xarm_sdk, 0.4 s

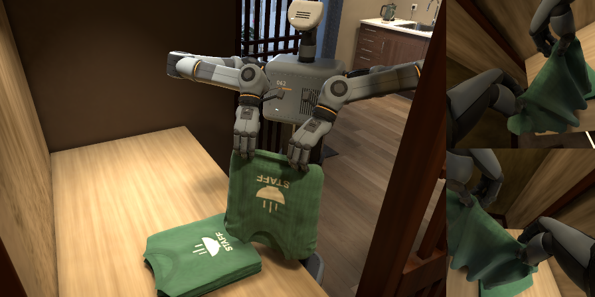R 529 -40 414, 0 1 -100, 98 19 0, 2, tips 16 41 122, 25 59 125, 6 60 125, -13 53 121. L 530 111 416, 0 0 -100, -92 38 0, 2, tips 19 -41 122, 25 -61 125, 6 -60 125, -13 -54 122. Base. Camera 1352 260 935, -78 -37 -50, -42 91 -1
right.set_servo_cartesian([529.4, -39.7, 413.7, 179.9, -0.3, 100.8])
right.set_gripper_position(17)
right.move_thumb(16.4, 41.1, 121.7)
right.move_index(24.6, 59.0, 124.5)
right.move_middle(5.6, 60.1, 125.3)
right.move_ring(-13.1, 53.3, 120.6)
left.set_servo_cartesian([530.1, 110.5, 415.9, -179.9, 0.0, -112.4])
left.set_gripper_position(20)
left.move_thumb(18.8, -41.5, 121.9)
left.move_index(24.7, -60.9, 125.0)
left.move_middle(5.6, -59.6, 124.8)
left.move_ring(-13.2, -53.7, 121.5)
base.move(0.0, 0.0, 0.0)

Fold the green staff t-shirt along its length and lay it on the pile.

right.set_servo_cartesian([528.1, -39.7, 414.6, 180.0, -0.2, 100.8])
right.set_gripper_position(0)
right.move_thumb(20.5, 66.9, 108.4)
right.move_index(22.6, 40.3, 116.5)
right.move_middle(5.6, 48.1, 119.9)
right.move_ring(-13.2, 53.1, 120.5)
left.set_servo_cartesian([528.9, 111.3, 416.6, -179.9, 0.0, -112.5])
left.set_gripper_position(0)
left.move_thumb(21.4, -68.5, 107.8)
left.move_index(22.8, -40.1, 116.1)
left.move_middle(5.6, -48.7, 119.8)
left.move_ring(-13.3, -54.1, 121.4)
base.move(2.0, 0.0, -1.5)
